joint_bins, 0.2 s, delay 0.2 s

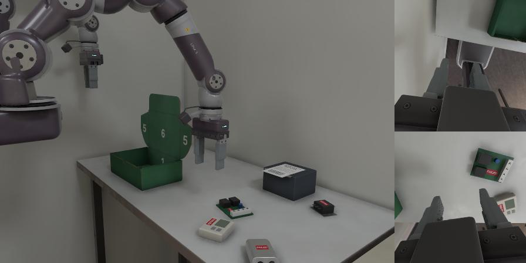R joints 18 41 24 83 1 33 -29, 473 -322 123, -1 1 -100, 17 -99 -2, 64. L joints 9 -1 17 119 0 46 -10, 350 231 318, 0 0 -100, -1 -100 0, 39. Torso joints 779. Base. Camera -67 -961 375, 60 77 -19, 79 -61 0

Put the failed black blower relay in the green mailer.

128 128 128 128 128 128 128 173 128 127 128 129 128 128 128 105 128 128 128 128
